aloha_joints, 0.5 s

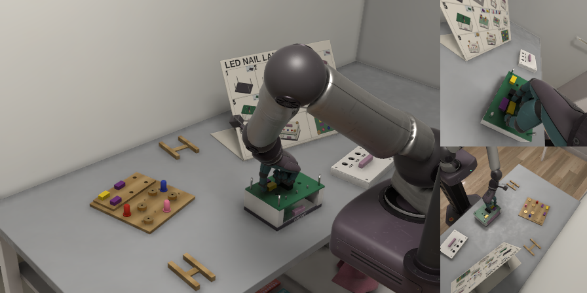R joints -64 56 -55 121 11 28 110, 436 -5 88, 20 -1 -98, -6 -100 0, 19, tips 14 23 124, 15 71 125, 7 43 70, -10 41 62, -22 40 56. Torso joints 702. Base. Camera -356 961 891, 62 -61 -49, -69 -73 3
[-1.125, 0.981, -0.956, 2.108, 0.196, 0.484, 1.914, 0.20, 0.014, 0.023, 0.124, 0.015, 0.071, 0.125, 0.007, 0.043, 0.070, -0.010, 0.041, 0.062, -0.022, 0.040, 0.056, 0.702, 0.000, 0.000, 0.000]

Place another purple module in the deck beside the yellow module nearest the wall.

[-1.152, 0.940, -0.999, 2.111, 0.174, 0.523, 1.903, 0.23, 0.015, 0.021, 0.124, 0.015, 0.072, 0.125, 0.006, 0.044, 0.074, -0.010, 0.040, 0.066, -0.022, 0.040, 0.058, 0.703, 0.000, 0.000, 0.000]
